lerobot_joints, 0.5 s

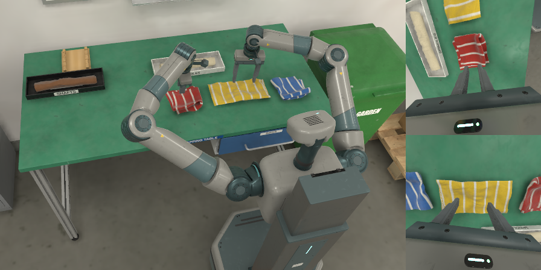R joints 120 8 -96 78 -62 93 -102, 603 41 958, 4 2 -100, 16 99 3, 83. L joints 148 53 -122 105 -66 87 -46, 562 350 1006, 27 -1 -96, -96 0 -27, 26. Torso joints 444. Base. Camera -574 588 2195, 58 -18 -80, -24 -97 5
{"right_j1.pos": 120.5, "right_j2.pos": 8.2, "right_j3.pos": -96.4, "right_j4.pos": 77.5, "right_j5.pos": -62.1, "right_j6.pos": 92.6, "right_j7.pos": -101.9, "right_grip.pos": 65, "left_j1.pos": 147.6, "left_j2.pos": 52.8, "left_j3.pos": -121.7, "left_j4.pos": 104.5, "left_j5.pos": -65.9, "left_j6.pos": 87.3, "left_j7.pos": -45.6, "left_grip.pos": 21, "t1.pos": 443.9, "forward.pos": 0.0, "left.pos": 0.0, "turn_left.pos": 0.0}

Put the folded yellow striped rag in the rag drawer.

{"right_j1.pos": 118.9, "right_j2.pos": 5.0, "right_j3.pos": -95.3, "right_j4.pos": 72.0, "right_j5.pos": -62.5, "right_j6.pos": 96.1, "right_j7.pos": -112.7, "right_grip.pos": 65, "left_j1.pos": 147.5, "left_j2.pos": 53.6, "left_j3.pos": -121.6, "left_j4.pos": 102.4, "left_j5.pos": -66.2, "left_j6.pos": 89.2, "left_j7.pos": -48.2, "left_grip.pos": 21, "t1.pos": 443.9, "forward.pos": 0.0, "left.pos": -0.1, "turn_left.pos": 0.0}
